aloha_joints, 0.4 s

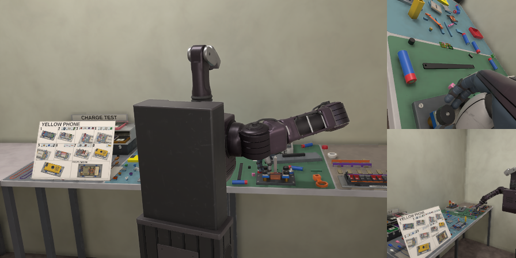R joints 100 42 -122 107 76 -28 20, 494 -72 55, 0 0 -100, 60 80 0, 32, tips 13 17 104, 20 62 105, 5 61 105, -9 34 55, -18 33 50. Torso joints 611. Base. Camera -1014 -494 669, 87 43 -26, 43 -90 -5
[1.744, 0.737, -2.129, 1.875, 1.326, -0.489, 0.356, 0.39, 0.013, 0.017, 0.104, 0.020, 0.062, 0.105, 0.005, 0.061, 0.105, -0.009, 0.034, 0.055, -0.018, 0.033, 0.050, 0.611, 0.000, 0.000, 0.000]

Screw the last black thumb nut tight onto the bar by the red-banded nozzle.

[1.572, 0.733, -1.875, 1.647, 1.989, -0.735, -0.754, 0.35, 0.013, 0.018, 0.104, 0.020, 0.059, 0.105, 0.005, 0.060, 0.105, -0.009, 0.034, 0.055, -0.018, 0.033, 0.050, 0.611, 0.000, 0.000, 0.000]
